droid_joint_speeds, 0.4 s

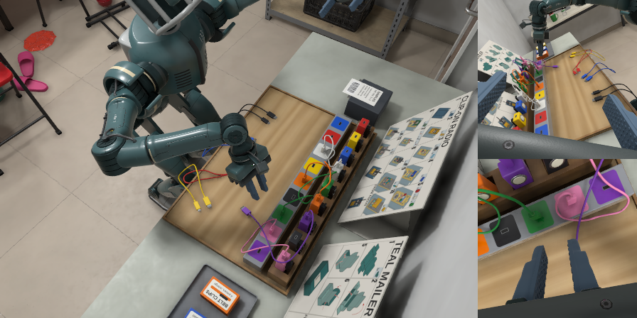R joints 122 52 -103 93 -90 85 51, 551 -299 141, 42 -9 -90, -19 -98 0, 25. L joints 110 59 -86 61 -11 96 -105, 477 287 305, -7 -98 -19, -77 18 -61, 110. Torso joints 205. Base. Camera 774 -768 1081, -29 47 -84, 85 53 0

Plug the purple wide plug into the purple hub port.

[-0.22, -0.33, -0.11, -0.86, 0.77, 0.62, -0.20, 0.78, 0.00, 0.00, 0.00, 0.00, 0.00, 0.00, 0.00, 0.00, -0.002, 0.000, 0.000, 0.000]
